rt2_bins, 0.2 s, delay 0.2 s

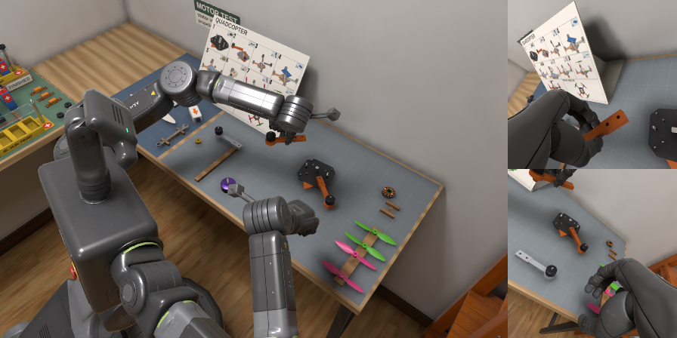R 381 -263 167, 0 0 -100, 98 22 0, 31, tips 15 24 124, 24 70 125, 7 70 125, -10 40 66, -21 39 60. L 568 -8 162, 0 4 -100, -47 -88 -4, 8, tips 15 -37 123, 23 -60 125, 7 -60 124, -10 -43 56, -22 -42 51. Base. Camera 50 -599 935, 37 54 -76, 82 -57 0

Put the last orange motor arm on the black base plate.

0 128 128 128 128 128 128 171 128 128 128 128 128 128 128 128 128 128 128 128 128 128 128 129 126 93 128 128 129 255 129 128 128 128 128 128 128 129 127 128 128 128 128 128 128 128 128 128
